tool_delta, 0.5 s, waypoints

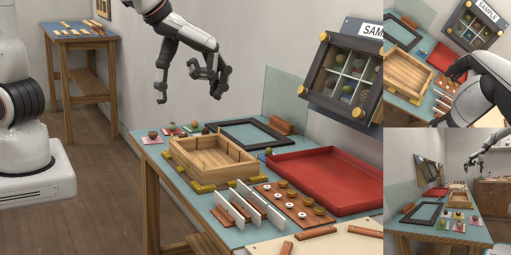R -2 290 1062, 1 100 0, 93 -1 38, 111, tips 22 0 177, 34 134 178, 9 132 178, -14 57 93, -30 56 85. Base. Camera 555, 0 33 94, 100 -1 0

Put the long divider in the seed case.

R437558577501500499458t500521500i500476500m500476500r500500500l500500500 B500500500
